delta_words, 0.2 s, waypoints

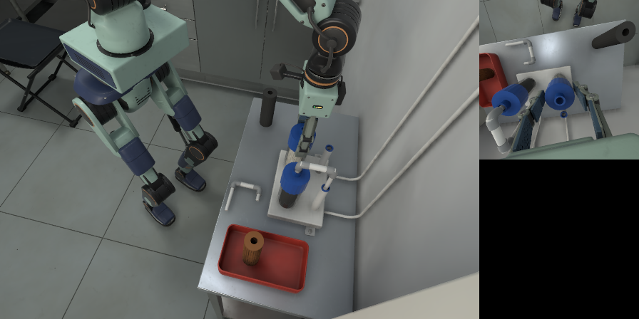R 159 558 423, 0 100 -1, 13 1 99, 68. Base. Camera 709, 2 84 54, 100 -2 0

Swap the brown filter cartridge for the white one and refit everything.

R right 0 ccw 25 B499500500
